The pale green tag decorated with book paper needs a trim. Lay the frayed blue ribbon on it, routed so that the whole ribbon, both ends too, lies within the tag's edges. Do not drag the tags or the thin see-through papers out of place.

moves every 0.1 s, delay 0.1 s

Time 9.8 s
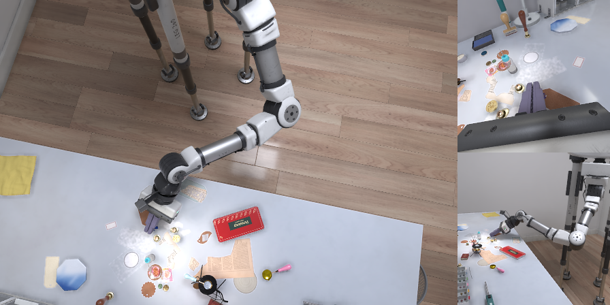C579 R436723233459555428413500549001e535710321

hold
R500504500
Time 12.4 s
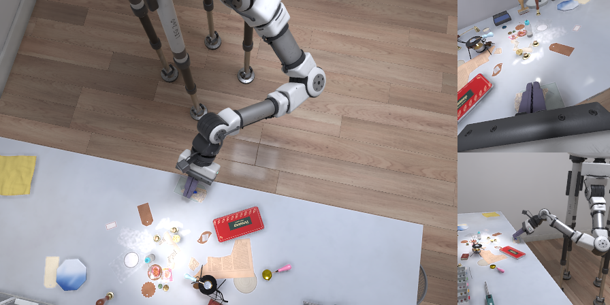C579 R465720260464561429411500545001e557715347

hold
hold
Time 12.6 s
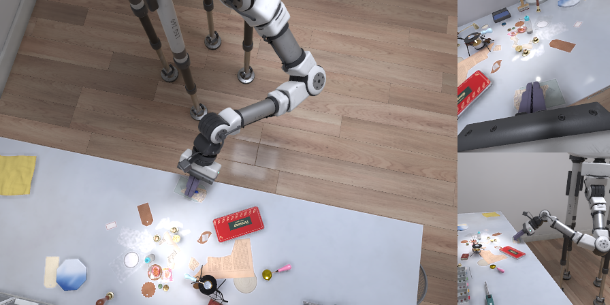C579 R465721260464561429411500545001e557715348

hold
R499501500
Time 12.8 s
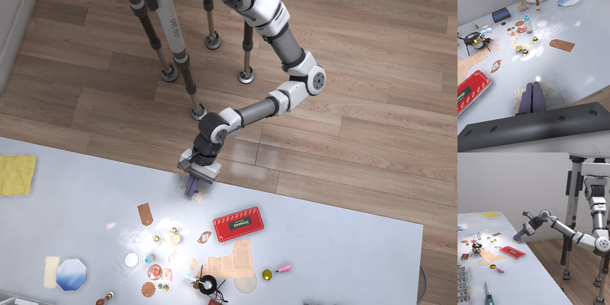C579 R465721260464561429411500545001e557715348

R498502500
R498504500
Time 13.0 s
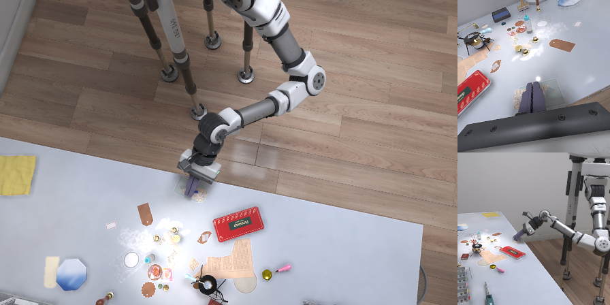C579 R465722260464561429411500545001e557715348

R499505500
R500506500
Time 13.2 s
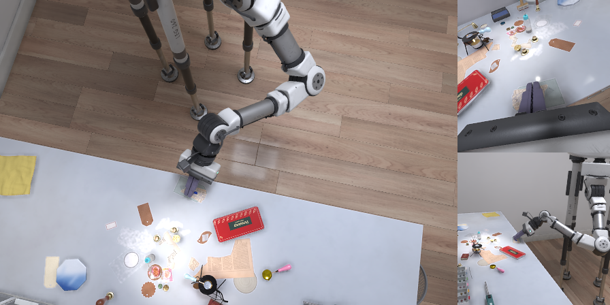C579 R465722260464561429411500545001e557715348

R500500500
hold
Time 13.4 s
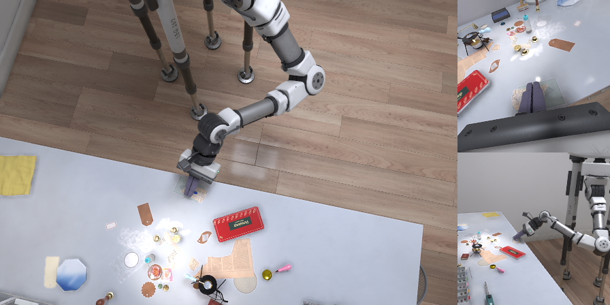C579 R465722260464561429411500545001e557716349

hold
hold
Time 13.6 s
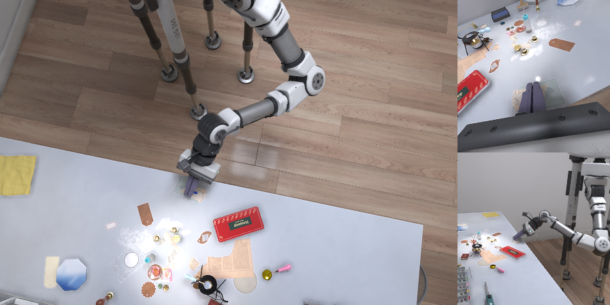C579 R465722260464561429411500545001e557716348

hold
hold
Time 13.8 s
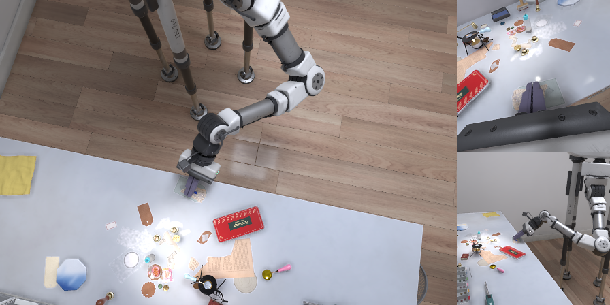C579 R465722260464561429411500545001e557716348

R500499500500500500517
hold
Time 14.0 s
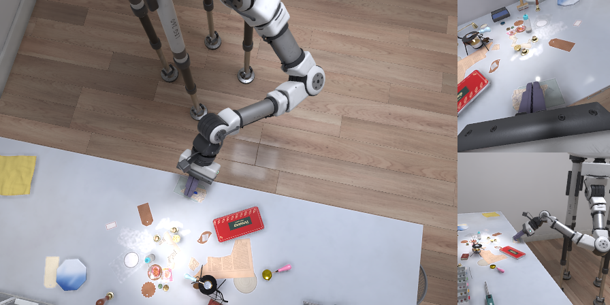C579 R465722260464561429411500545001e557716348

hold
hold
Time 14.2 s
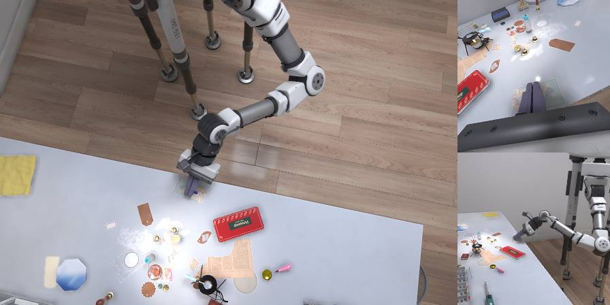C579 R465722260464561429411500545011e557716348

hold
hold
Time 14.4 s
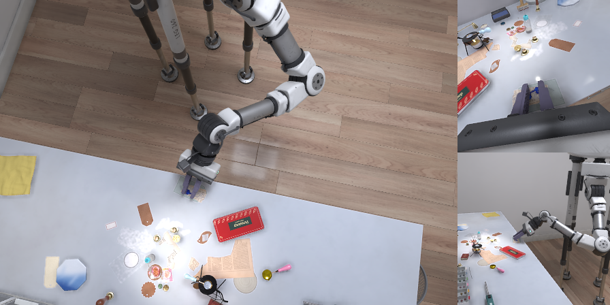C579 R465722260464561429411500545018e557716348

hold
hold
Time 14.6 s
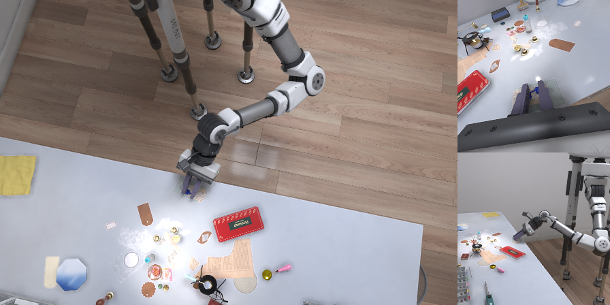C579 R465722260464561429411500545018e557716348

R500493500499500500540
R500484501499500500540
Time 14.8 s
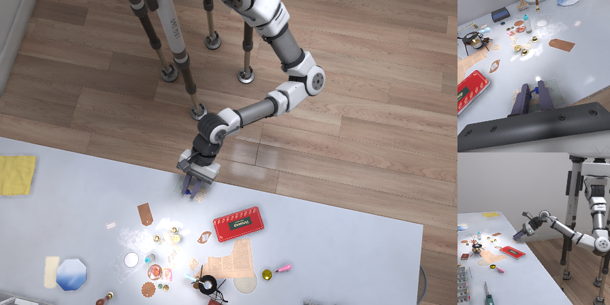C579 R465721260464561429411500545018e557715348

R502470505500500500540
R504461508500500500540
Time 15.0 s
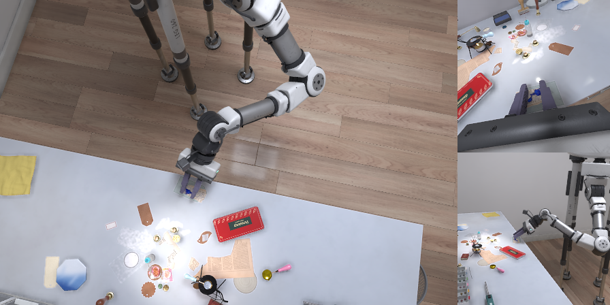C579 R465716261464561429411500545038e557714346

R506459512500500500540
R506465514500500500527
